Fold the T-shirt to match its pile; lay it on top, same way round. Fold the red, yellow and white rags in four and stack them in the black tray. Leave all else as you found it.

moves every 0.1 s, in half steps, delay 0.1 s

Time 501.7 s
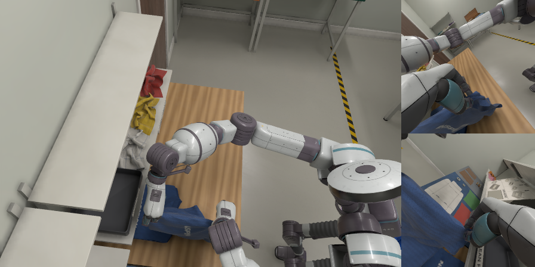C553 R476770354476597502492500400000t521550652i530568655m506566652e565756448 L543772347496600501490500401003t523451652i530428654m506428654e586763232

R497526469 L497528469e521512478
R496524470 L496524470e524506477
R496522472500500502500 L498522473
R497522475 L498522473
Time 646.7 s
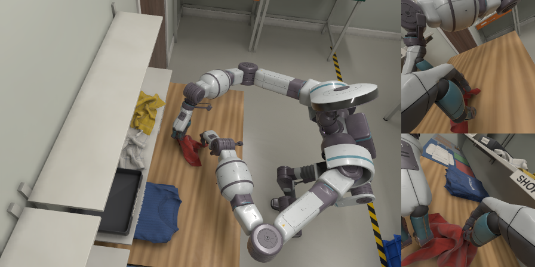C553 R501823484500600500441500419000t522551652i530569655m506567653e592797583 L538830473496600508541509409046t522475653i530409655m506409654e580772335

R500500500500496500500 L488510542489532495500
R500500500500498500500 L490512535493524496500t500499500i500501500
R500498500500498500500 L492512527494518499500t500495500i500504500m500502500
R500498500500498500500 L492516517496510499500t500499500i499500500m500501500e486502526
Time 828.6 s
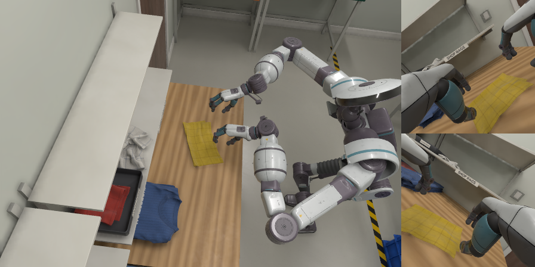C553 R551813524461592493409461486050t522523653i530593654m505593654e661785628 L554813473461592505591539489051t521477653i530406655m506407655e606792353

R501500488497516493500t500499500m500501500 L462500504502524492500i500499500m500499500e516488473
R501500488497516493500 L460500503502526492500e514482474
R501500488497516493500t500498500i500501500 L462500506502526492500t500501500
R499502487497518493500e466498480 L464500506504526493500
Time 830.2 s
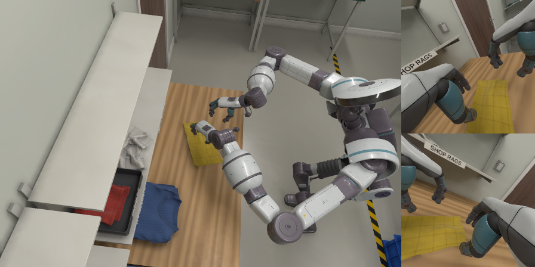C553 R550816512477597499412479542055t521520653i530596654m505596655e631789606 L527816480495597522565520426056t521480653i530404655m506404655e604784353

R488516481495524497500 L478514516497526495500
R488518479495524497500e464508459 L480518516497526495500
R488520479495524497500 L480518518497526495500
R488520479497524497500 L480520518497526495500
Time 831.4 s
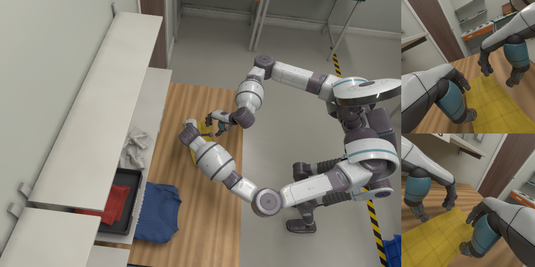C553 R544829501482598498442491581055t521520653i530596654m505596655e614786585 L517829489514598513520510402056t521480653i530404655m506404655e593791381

R494530488497516497500e483478476 L492528510496516501500
R496530491498514498500e486486478 L494530507496514501500
R495526493498512500500e489492483 L496526507496512499500
R495522495498510500500e491492486 L497522505498510500500
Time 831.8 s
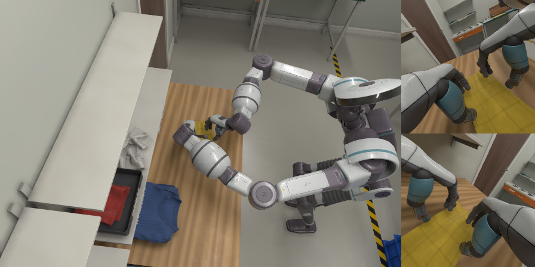C553 R543835499482598499453493588055t521520653i530596654m505596655e610782580 L515835491516598509507508401056t521480653i530404655m506404655e591792389

R497514497498506500500e494490490 L499516504498506500500
Re497492495
hold
R500500500500500500500
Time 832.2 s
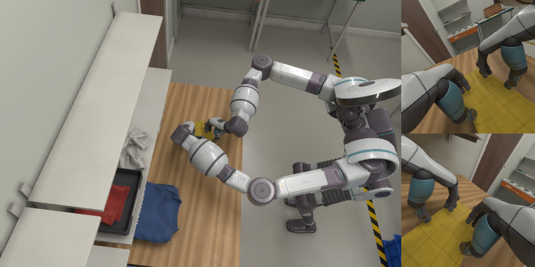C553 R542839498483598498457494590055t521520653i530596654m505596655e609780578 L515839491517598507503506400056t521480653i530404655m506404655e590793393

hold
hold
hold
R500504500e498492498 L500504500
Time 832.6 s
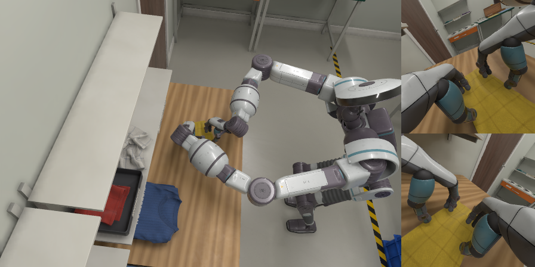C553 R542839498483598498457494590055t521520653i530596654m505596655e609780578 L515839491517598507503506400056t521480653i530404655m506404655e590793393

R498506500e498482500 L500508500
R496510499500500502500e497482497 L500512502
R495514497e498486500 L500514500500502498500
R494516499e498494498 L500516500
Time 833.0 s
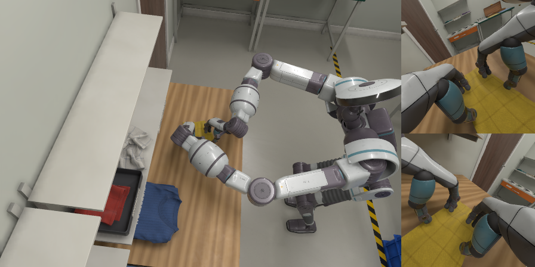C553 R541841498482598498457494590055t521520653i530596654m505596655e609777578 L515841491517598507502506400056t521480653i530404655m506404655e590794394

R496514499500500502500 L500516500500500498500
R498516500 L500516500
R500514500 L500512500
R500510500 L500508500
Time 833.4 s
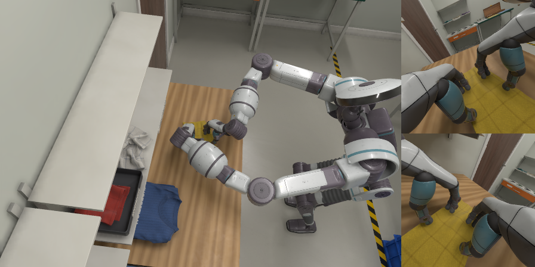C553 R540844498481598498458494590055t521520653i530596654m505596655e608778577 L515844491518598507502506400056t521480653i530404655m506404655e590796394

R500506500 L500508500
R500504500
R500504500 L500504500
hold
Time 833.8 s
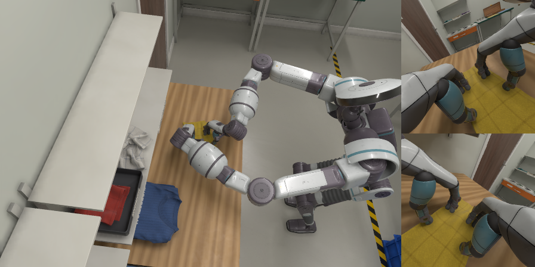C553 R541845498481598498458494590055t521520653i530596654m505596655e608779577 L515845491518598507502506400056t522480653i530404655m506404655e590796394

Rt500499501
hold
Lt499501500
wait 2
R498504500 L498504500
R498506500
L500506500
hold
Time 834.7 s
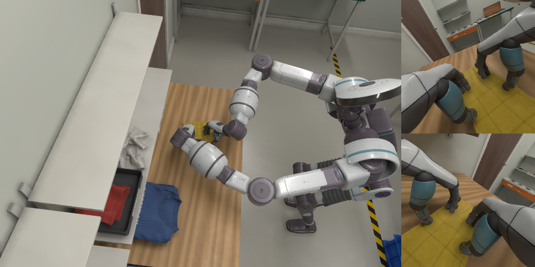C553 R541845498481598498458494590055t521520654i530596654m505596655e609779577 L515846491518598506502506400056t522480653i530404655m506404655e590797395

Rt500498500 Lt499502501
hold
hold
R500508500
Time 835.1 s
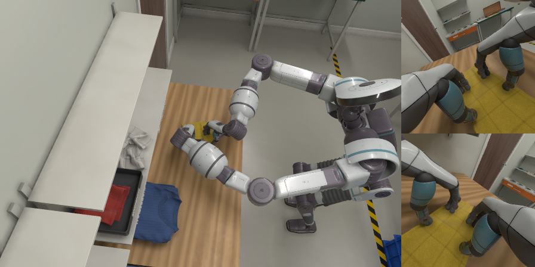C553 R541845498481598497458494590055t522520653i530596654m505596655e609779577 L515846491518598506502506400057t522481654i530404655m506404655e590797395

L498508500
R498510500t500498500 Lt499500499
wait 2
Rt500497500
hold
L498508502
Rm501500500 Lt498499500
L500510500
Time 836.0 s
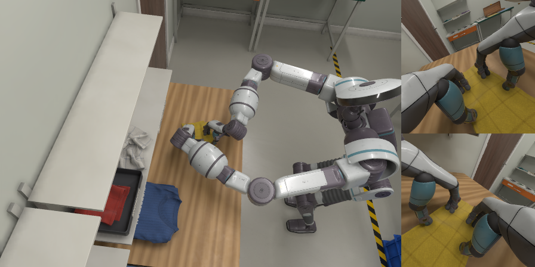C553 R541846498481598497457494590055t521520653i530596654m505596655e609779578 L515846491518598506502506400057t522481653i530404655m506404655e590797395

Lm500500499
L498510500
hold
hold
Rt499497500 Lt498498500
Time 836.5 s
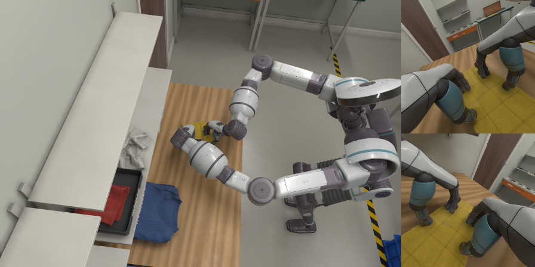C553 R540846498481598497458494590056t521520653i530596654m506596655e609779578 L515846491518598506502506400056t521481653i530404655m506404654e590797395

Rm499500500
hold
Rt500500501i500499501m500498500 Lt499498500i500502499m500501500
Rt500503500i500498500m500499500 Lt500496500
Rt501508499i500495499m500497499 Lt500491499i500506499m500502500
R498510500t501513498i500492498m500495499 Lt501486498i499508499m500504499
Rt501513498i500492499m500495499 Lt501483497i499510499m500505499
Rt500512499i500493500m500495500 L500510502t500484498i500509499m500506499
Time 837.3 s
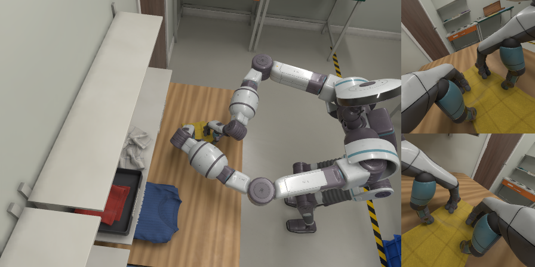C553 R541846498481598497457494590042t522529652i530589653m506592654e609779577 L515846491518598506502506400042t523472652i530412653m506407653e590797395

Rt500505500m500496500 Lt500492499i500505500
Rt499500500i500499500 Lt499500501m500504501
Rt499498501m500497500 Lt499504502i500500501m500503501
Rt499497501i500501500 Lt499505502i500499501
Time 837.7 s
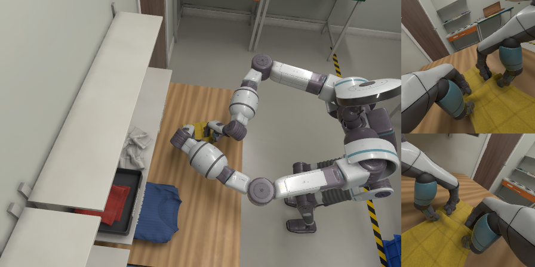C553 R540846498481598498458493590030t522536651i530584653m506588653e608779577 L515846492518598507502507400027t522462652i530418654m506412654e590797395

Rt499496502i500502501m500499501 Lt499506501i500497500m500501500
Rt499493501i500504501m500501501 Lt499509502i500495501m500499501
Rt499491501i500505501m500502501 Lt499511502i500493501m500497501
Rt499491501m500503501 Lt499511502
Rt499491501 Lt499511501
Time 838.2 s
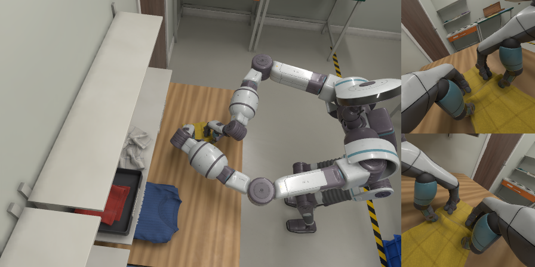C553 R540846498481598498458493590037t522531652i530589655m506588654e608779577 L515846492518598507502506400035t522467653i530412655m506411654e590797395

Rt499492501 Lt499511501m500498500
Rt499492501m500502500 Lt499510501
Rt499497501i500498500m500499500 Lt499507501i500502500m500501500
Rt500503500 Lt499503500m500501500
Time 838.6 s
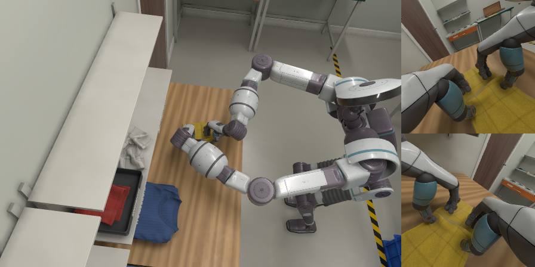C553 R540846498481598498458494590043t522527653i530590655m506590654e609779577 L515846492518598506502506400043t522473653i530410655m506409654e590797395

Rt500507499i500495499m500497499 Lt500496500i500503500
Rt500510498i500494499m500497499 Lt500492499i500505499m500502499
Rt500511498i500494499m500496499 Lt500490498i500506498m500503499
Rt500511498i500494499m500496500 Lt500485497i500509498m500506499
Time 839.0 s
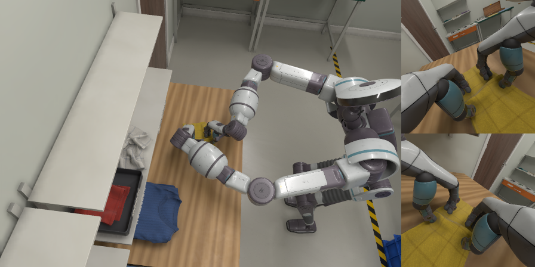C553 R541846497481598498457494590029t522536652i530583654m506587653e608779577 L515846491518598506502506400033t523467652i530416654m506411654e590797395

Ri500495499m500496500
Rt500503500i500498500 Lt500493499
Rt500498501 Lt500500501i500501500m500503500
Rt500496502i500502501m500499501 Lt499504502i500499501m500502501
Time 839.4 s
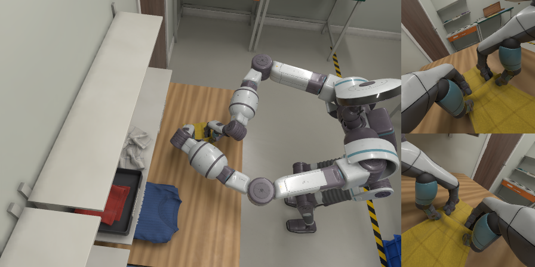C553 R540846498481598498458493590019t522542651i530579653m506584653e608779577 L515847492518598507502507400017t523456650i529422653m506415653e590797395

Rt500496501 Li500498501m500501501
Rt500495501i500502501 Lt499506501i500497501
Rt499494502 Lt499507501i500497501m500501501
Rt499499501m500501501 Lt499507501m500502501
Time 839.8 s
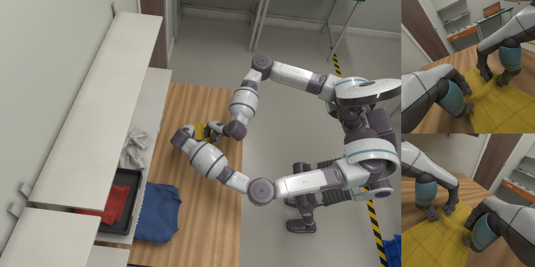C553 R540846498481598498458493590025t522538652i530582654m506584654e608779577 L515846492518598507502507400024t522462652i530419654m506416654e590797395

Rt500503500i500497499m499500500 Lt500506502
Rm500499500 Lt500505501
Rt500506499i500495499m500498500 Lt500501501i500501500m500503500
Rt500508498i500495499m500497500 Lt500498500i500502500m500501500
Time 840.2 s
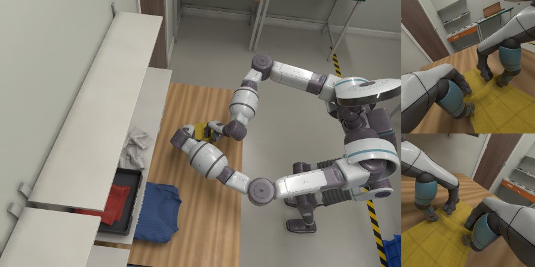C553 R540846498481598498457493590020t522540652i530579653m506584654e608779577 L515846492518598507502507400026t521465653i530418654m506418654e590797395

Rt500508498 Lt501492498i500506499m500502499
Rt500504499m500497500 Lt501487497i500509498m500504499
Rt500506498i500496499m500496499 Lt501484495i500510497m500506498
Lt501487497i500508498m500506499
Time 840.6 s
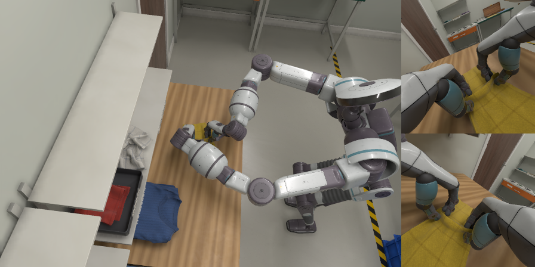C553 R540846498481598498457493590011t522547651i530575653m506581653e608779577 L515846492518598507502507400009t523453650i529427653m506421653e590797395

Rt501512496i500492498m500494499 Lt501488496i500508498m500506499
Rt501512496i500491498 Lt501490497i500506498m500506499
Rt501512496i500492497m500495499 Lt501489496i500508497m500507498
Rt501512496i499491497m500495499
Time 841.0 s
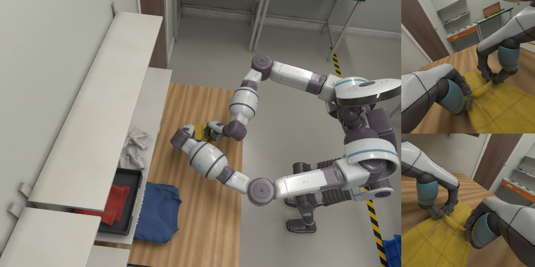C553 R540846498481598498457493590002t523552650i530572653m506577652e608779577 L515847492518598507502507400001t523449650i530430652m506424653e590797395

Ri499491497 Lt501488496i500509497m500506499
Rt501512495i499490497m500496499
Rt501513495i500489496m500496499 Lt501488495i499510497m500505499
Lt501487495m500505499
Rm500496499 Li499511496m500505499
Ri500488496 Lt501486495
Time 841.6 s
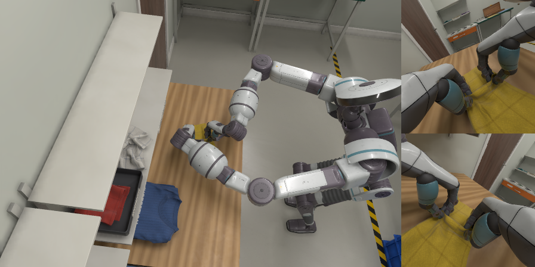C553 R540846498481598498457493590000t522552650i530572653m506574652e608779577 L515846492518598507502507400000t523448650i529430653m506428652e590797395

Li500512496m500505499
hold
Rt501514495m500496499 Lt501485495
Lt501485494i500513495m500505498
hold
Rt501515494i499488496 Lm500505498
Ri499487496 Lt501485494
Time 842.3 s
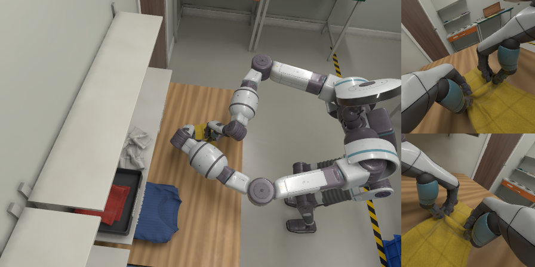C553 R540846498481598498457493590000t523552650i530572653m507573652e608779577 L515847492518598507502507400000t523448651i531430653m506430652e590797395

hold
Rm500496499
R500502500 L498502498
R502494500 L498494498
R504482501t502516494i500487495m500496499 L498480498m500504499
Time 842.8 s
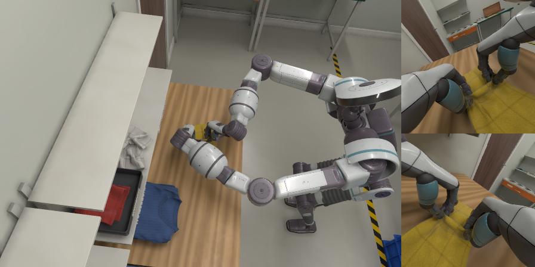C553 R540846498481598498457493590000t522552651i530571654m506572652e608779577 L515846491518598507502506400000t524448651i531430653m506431652e590797394

R504466501500498500500e499468504 L502464498500498500500e496478489
R506454499m500496499e499442504 L506452499500496500500t501484494i499514495e498474483
R508446500502496500500i499486495e502426502 L509444498502496500500e500476480
R508444500502492500500t501517493e503418503 L510444494502494500500m500503499e502480474
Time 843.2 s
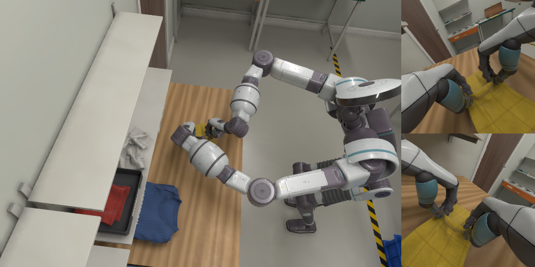C553 R542837498480598498456493589000t523552651i531571654m506572653e609769578 L516837491518598508504507400000t523448651i531430654m506432652e590792391

R510444500502490500500e508430508 L510444490504490501500t501483493e504480462
R512444501504488499500e511448513 L515446489504488501500i499515495m500504499
R512442503504486499500 L515444487504486501500
R510444502504484499500 L517444487504484501500
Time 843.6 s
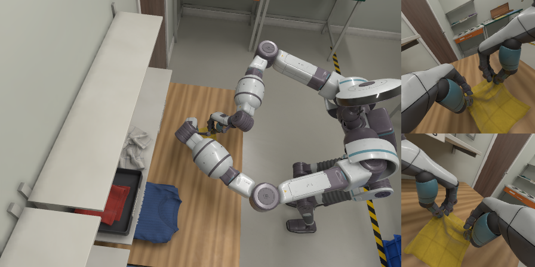C553 R544824498480598499448490585000t523552651i530571654m506571653e611756580 L519824489516598511513509401000t523448651i531431654m506433652e592788382

R507444504504484501500m500496499 L515442487504484501500t501482493i498515494
R507442504503484503500e518462520 L513444487506484499500
R507442504503482503500e522462521 L513444487506482499500m501503499e514478456
R505442503503480503500m500496498e523464524 L514444485506480501500
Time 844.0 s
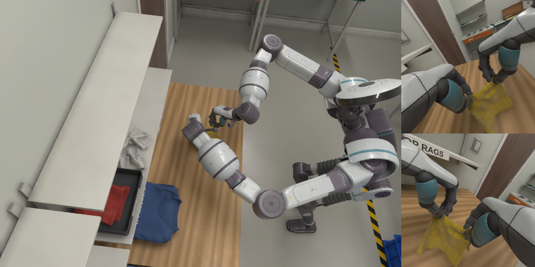C553 R545812499479598499438487577000t523552651i530571654m506571653e615749585 L522812486514598516526512404000t523448651i530431654m506433652e594784373

R505442503503480503500 L514440485506480501500
R507446506503480503500 L516448485506480501500m500504498
R503446505503480505500 L513448489506480501500
R501452504503480505500e524476522 L511452486506480501500
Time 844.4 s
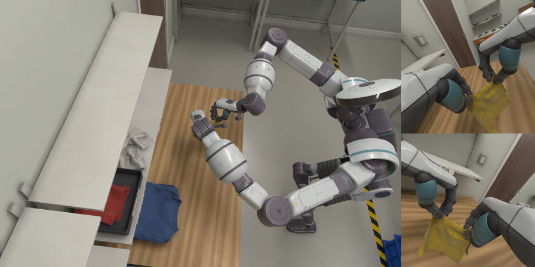C553 R546800500476597498427483566000t523552651i530571654m506570653e620743590 L525800484509597522540517410000t523448651i530430654m506434652e598779364

R500454502503480505500e524476522 L513454487506480501500
R502456502503480505500e525480524 L513458487505480503500
R502460502503480505500e520496521 L513460489505480503500
R500462502503480505500e518506522 L513460489505480503500
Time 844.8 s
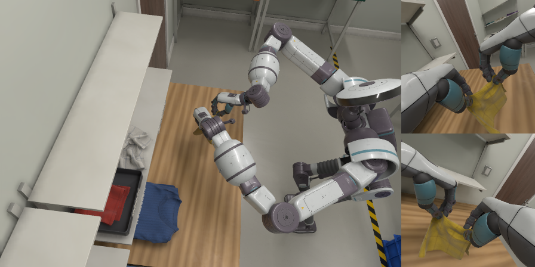C553 R546790500473596497419479554000t523552651i530571654m506570653e624739595 L527790481503596527553521418000t523448651i530431654m506434652e601775357

R497464503503480505500 L511464488505480503500
R497462503503480505500 L511464488505482503500e516476473
R497462503503480507500 L511462488505482505500
R498462502503480507500i499485495 L513460489505480505500
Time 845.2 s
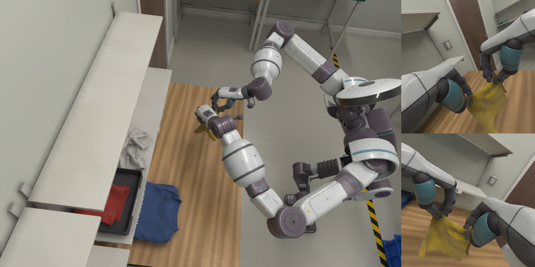C553 R545783500471595496413475543000t523552651i530571654m506570653e628739598 L529783479498595530562525426000t523448651i530431654m506434652e604771352

R498462502503480507500 L512462490505480503500
R495458503501482506500 L510458490505482505500
R495456503501482506500t502518493e526490522 L510458492505482505500
R495452503501480506500e526490520 L510454492505480505500
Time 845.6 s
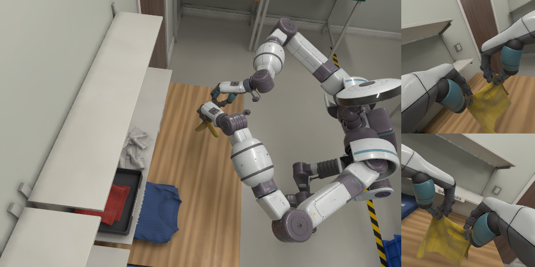C553 R544773500467594492409470527000t523552651i530571654m506570652e633737604 L532773477488594533572531438000t523448651i530431654m506434652e608766347

R495450503501480506500e526492520 L510450492503480505500e510468490
R495448503501480506500m500496499 L510448492503482505500
R493446503500482508500i499485494 L508444494503482507500
R491446502500482508500t501519493 L508448494503480507500
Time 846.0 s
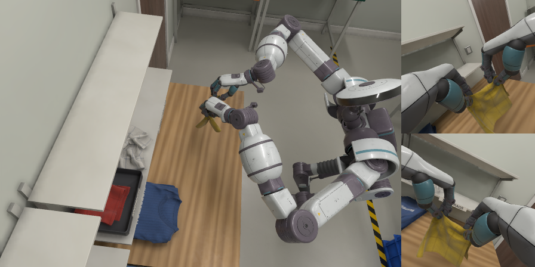C553 R543763501464593489407466515000t523552651i530571654m506570653e637736607 L533763476481592534578535448000t523448651i530431654m506434652e609761345

R489444504501482506500i499484494e520490513 L508444494503480507500
R489442504499480506500e522488513 L508442494503482507500
R489438502498480508500m501496498 L509438496503482507500
R489440502498482508500t502519492m501495498 L507440495503482507500e500464510
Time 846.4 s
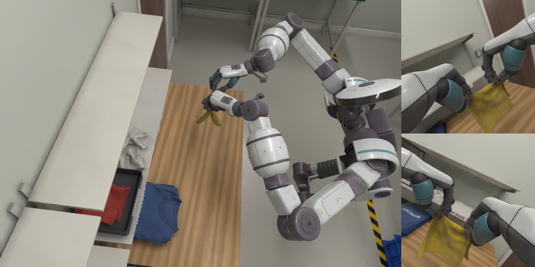C553 R541751500461591483408461502000t523553652i529572655m506570653e641734609 L534751474472590532583540461000t523448651i530431654m506434652e609756346

R489448502499484506500i500483493 L505448497501484504500e500464510
R489458502499488506500 L505458497501486504500e500470508
R491470502499492504500 L503472497501490504500
R494480501500494502500t501519492 L500480498499494504500
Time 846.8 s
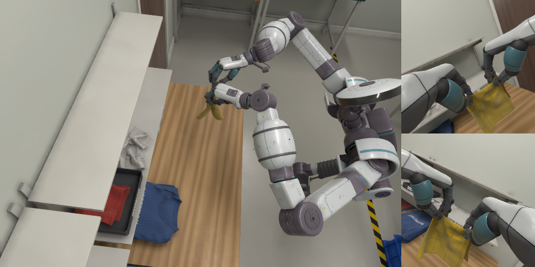C553 R538740500459589479410457492000t523553652i530572655m506569653e643733610 L535740474465589530585543471000t523448651i530431654m506434652e609749348

hold
hold
hold
hold
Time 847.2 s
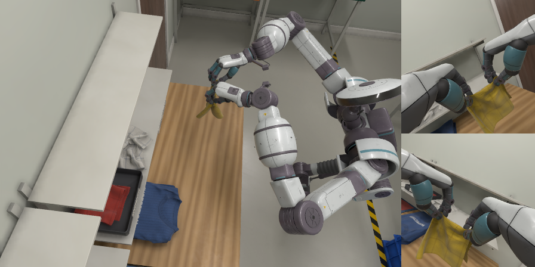C553 R538738500459589478411456490000t523552652i530572655m506569653e643733610 L535738474464588529585544472000t523448651i530431654m506434652e609747348

hold
hold
hold
hold
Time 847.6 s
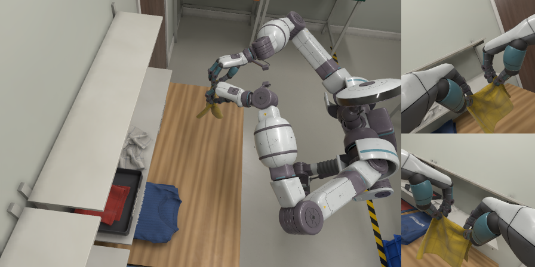C553 R538738500459589478411456490000t523552652i530572655m506569653e643733610 L535738474464588529585544472000t523448651i530431654m506434652e609747348

hold
hold
hold
hold
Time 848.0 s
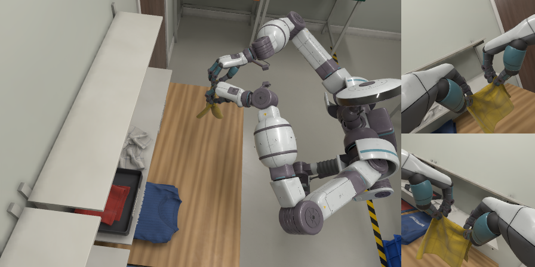C553 R538738500459589478411456490000t523552652i530572655m506569653e643733610 L535738474464588529585544472000t523448651i530431654m506434652e609747348

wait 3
B500501500
B501503500
R500498500 B502505500
B502508500
B503511500
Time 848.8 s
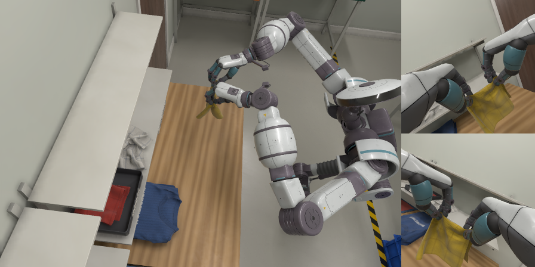C553 R537738499459589478411456490000t523552652i530572655m506569653e642733609 L535738472464589529585544472000t523448651i530431654m506434652e609747347

B504514500
B504516500
B505519499
B506521499
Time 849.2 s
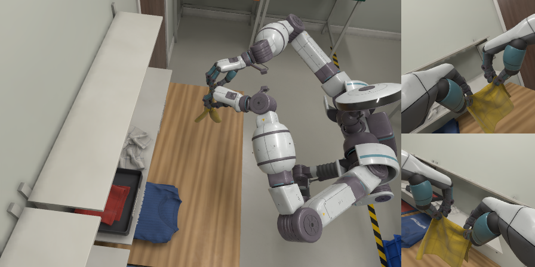C553 R535738492459589478411456490000t523552652i530572655m506569653e640733602 L532738465464589529585544472000t523448651i530431654m506434652e606747340

B506523500
B506525500
B507528500
B508530499
